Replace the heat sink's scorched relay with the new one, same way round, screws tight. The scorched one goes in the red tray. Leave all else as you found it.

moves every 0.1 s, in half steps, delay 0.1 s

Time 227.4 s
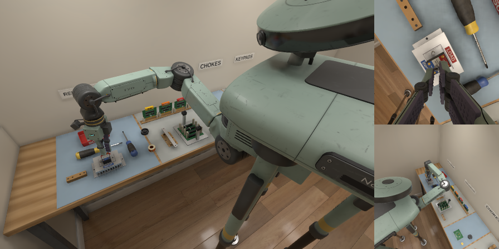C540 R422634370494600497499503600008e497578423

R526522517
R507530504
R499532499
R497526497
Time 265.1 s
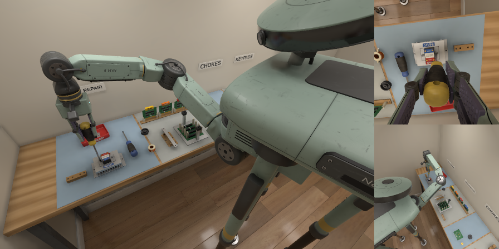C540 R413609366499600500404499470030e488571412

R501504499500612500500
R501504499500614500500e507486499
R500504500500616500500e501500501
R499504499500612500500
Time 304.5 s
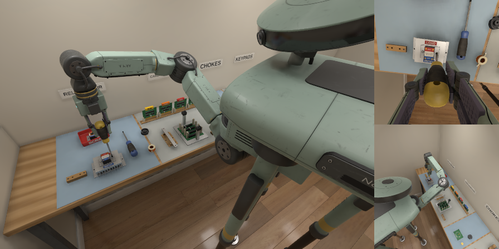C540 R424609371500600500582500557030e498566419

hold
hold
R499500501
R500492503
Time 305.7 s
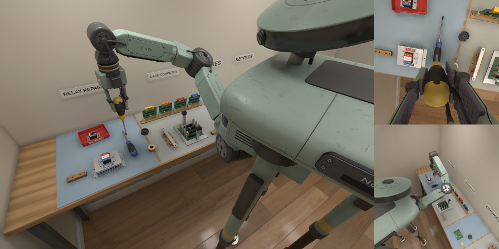C540 R439593393496600505574500567030e515565427

R569468590507466499500
R570474591507466499500e586498518
R574486590507468496500e591496513
R577494587507468496500e595492506
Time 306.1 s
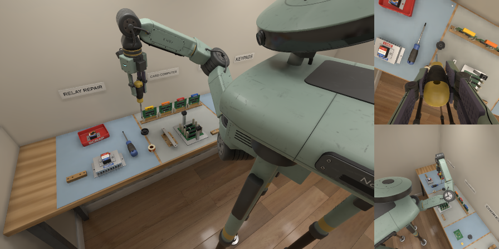C540 R455587413494599509555496583030e533566433

R577498587507468496500e592500503
R580500587507466493500e592498495
R580500587507466493500e585504493
R580500584507468493500e583498486
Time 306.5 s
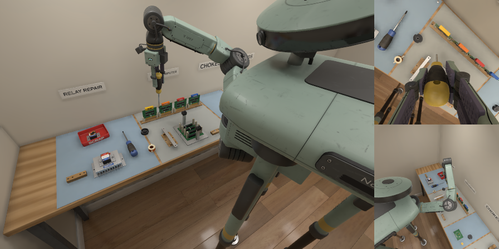C540 R472587432495599513532489594030e553566434

R580502584507468493500e575504487
R581500585506468491500e569504484
R581500585503468489500e559498480
R584500585501470487500e548504485
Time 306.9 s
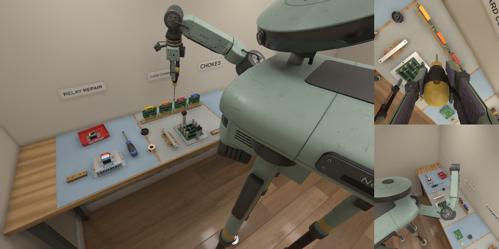C540 R490587451497599516508484598030e570567431

R584502580500472486500e538494481
R586502581497472483500e532488478
R584500580498474482500
R584500580497474483500
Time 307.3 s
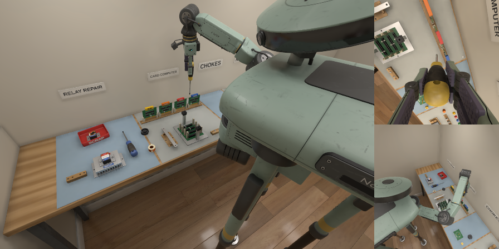C540 R509587470504599514485486598030e580566427

R584500580497472483500
R586500581497472483500e503496497
R584500580494474483500e496490496
R586502578494476483500e492494500
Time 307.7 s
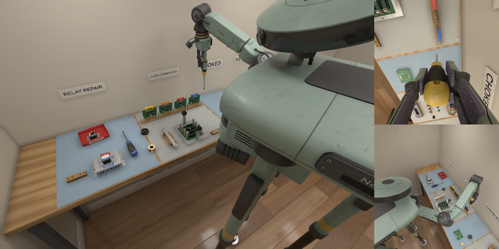C540 R528587487514598513464493593030e581567426

R583514573496478487500e497504503
R580524564498484490500e504512504
R583538559500492494500
R580550553500496497500
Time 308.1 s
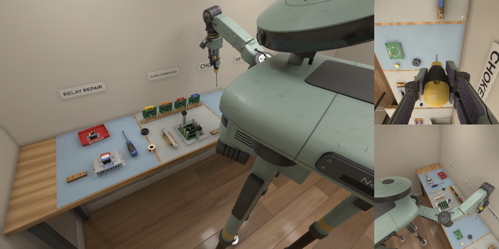C540 R547591503520597512451500587030e581567427

R577554547
R577556547
R578556546
R577556544
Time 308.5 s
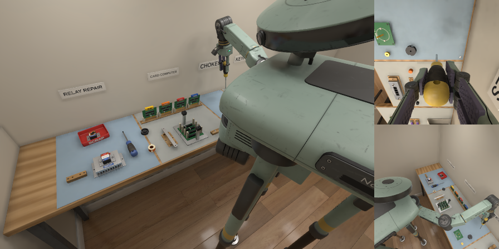C540 R565603513521597511450501587030e585573428

R563556539
R546556531
R521550515
R499540501501500501500
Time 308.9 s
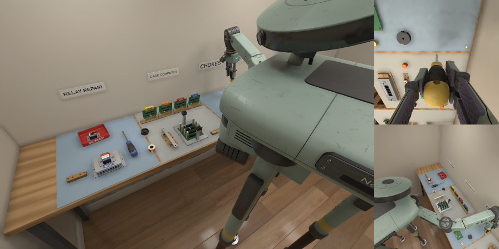C540 R578615521521597511450500587030e587580430

R476534488499500504500
R459532476497500506500
R443538469494500509500
R442550468492500511500
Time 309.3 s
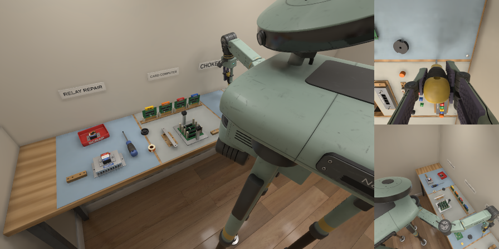C540 R572622517519597512450499587031e591583428

R442564468492500514500
R446566469492500514500
R454572475492500514500
R460576481493500513500
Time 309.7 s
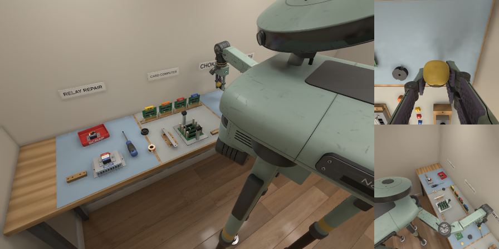C540 R559634510511599507450500587031e594589428

R470574485493500513500
R477572486493500513500e507552504
R484560490493500510500
R490544496494500509500
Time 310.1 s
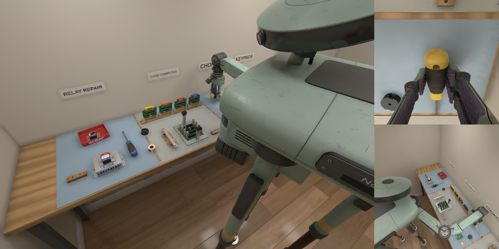C540 R554649507504600503450500587031e596599428

R493530496494500509500
R494520497494500509521
R496512499
hold
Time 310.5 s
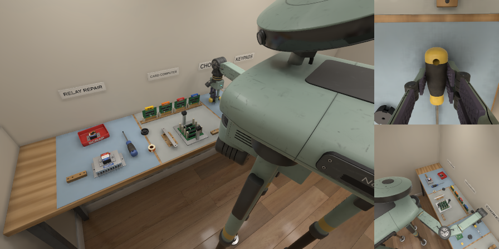C540 R552654506501600501451500587033e597603428

hold
hold
hold
hold
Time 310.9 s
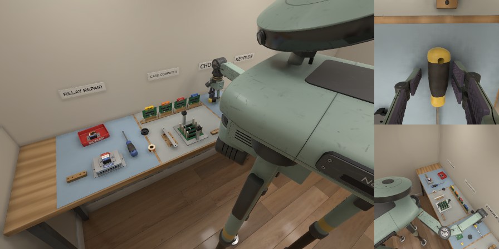C540 R552655506500600500451500587052e597604428

hold
R500482500
R500462500
R503434494
R507412487
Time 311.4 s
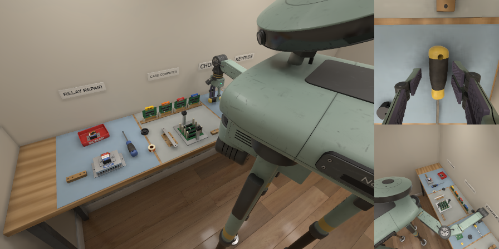C540 R552649506500600500451500587052e596602429

R514400480e510432482
R517408472e514422474
R515432476e511432474
R510456484e504458484
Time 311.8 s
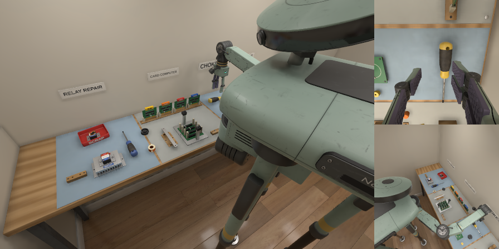C540 R555628501500600500451500587052e598588425

R504480493e501484493
hold
hold
hold
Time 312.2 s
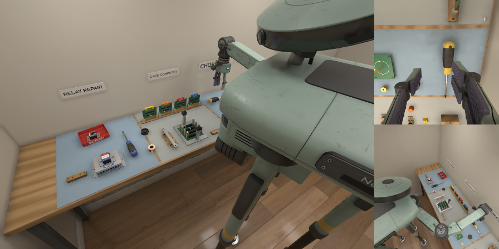C540 R556624500500600500451500587052e599582423

hold
hold
hold
hold
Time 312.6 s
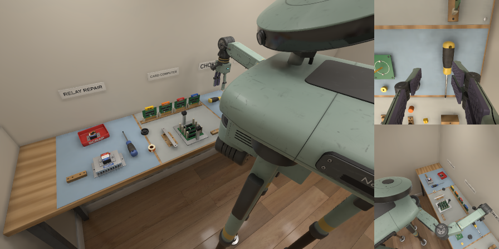C540 R556624500500600500451500587052e599582423

hold
hold
hold
hold
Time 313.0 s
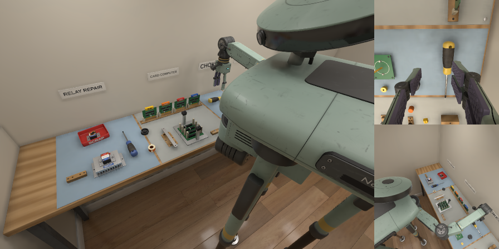C540 R556625500500600500451500587052e599582423

done
